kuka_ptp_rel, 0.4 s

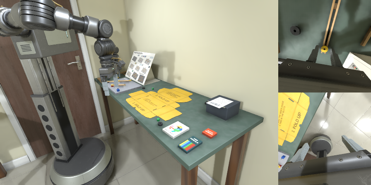R joints 91 26 -107 89 -73 1 154, 553 -212 1000, 0 0 -100, 0 -100 0, 110. L joints 47 85 -106 98 -32 -10 51, 226 603 825, -1 0 -100, 73 68 0, 37. Torso joints 873. Base. Camera 890 -866 1261, -26 89 -38, 97 24 -10

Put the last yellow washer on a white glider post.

R: PTP_REL {A1 -0.01, A2 -0.08, A3 -0.01, A4 -0.13, A5 -0.01, A6 0.04, A7 -0.05}
L: PTP_REL {A1 -0.39, A2 -0.53, A3 -0.17, A4 -0.66, A5 0.54, A6 0.21, A7 -0.03}
L: GRIP(0.0)
